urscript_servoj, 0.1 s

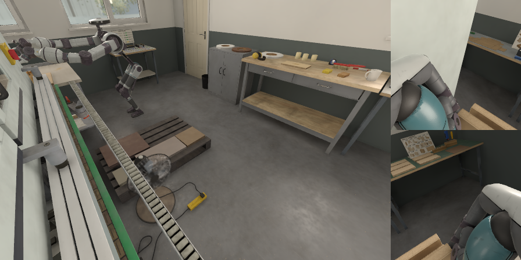R joints 119 19 -73 54 43 -60 101, 1130 -104 1063, 48 46 -75, 68 -74 -2, 0, tips 30 54 100, 26 60 154, 9 55 93. L joints 111 37 -61 63 35 -56 95, 1109 359 1059, 61 -35 -71, -58 -81 -10, 0, tips 30 -55 100, 24 -69 156, 9 -55 93. Torso joints 354. Base. Camera 735 2661 1518, -49 -62 -61, -78 63 -2
servoj([2.0819, 0.3345, -1.2735, 0.9341, 0.7565, -1.0495, 1.7700]) # right
rq_move(255) # right
set_thumb([0.030, 0.054, 0.100]) # right
set_index([0.026, 0.060, 0.154]) # right
set_middle([0.009, 0.055, 0.093]) # right
servoj([1.9337, 0.6476, -1.0681, 1.0968, 0.6079, -0.9786, 1.6646]) # left
rq_move(255) # left
set_thumb([0.030, -0.055, 0.100]) # left
set_index([0.024, -0.069, 0.156]) # left
set_middle([0.009, -0.055, 0.093]) # left
set_torso([0.354])
set_base([0.000, 0.000, 0.0000])

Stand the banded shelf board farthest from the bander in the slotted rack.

servoj([2.0810, 0.3149, -1.2744, 0.9353, 0.7606, -1.0394, 1.7685]) # right
set_index([0.033, 0.028, 0.136]) # right
set_middle([0.008, 0.055, 0.094]) # right
servoj([1.9328, 0.6348, -1.0686, 1.1106, 0.6205, -0.9698, 1.6591]) # left
set_thumb([0.030, -0.054, 0.100]) # left
set_index([0.034, -0.030, 0.138]) # left
set_base([0.000, 0.000, 0.0001])
